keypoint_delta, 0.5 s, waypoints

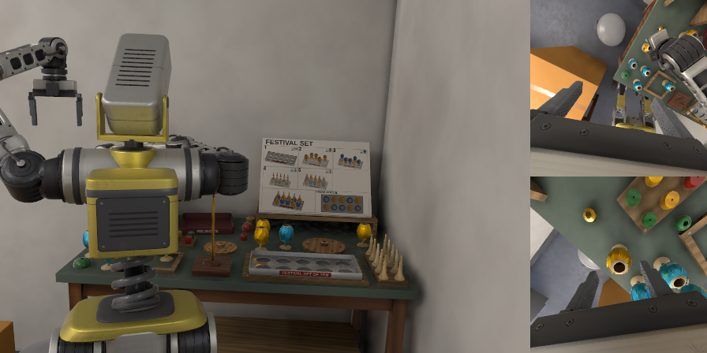R -508 440 1396, 0 100 0, 85 0 -52, 67. L -609 124 1286, 0 100 0, 97 0 25, 110. Base. Camera 547, 1 20 98, 100 -4 0

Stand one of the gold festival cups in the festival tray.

R501557499500501501500500501 L500500500 B500500500
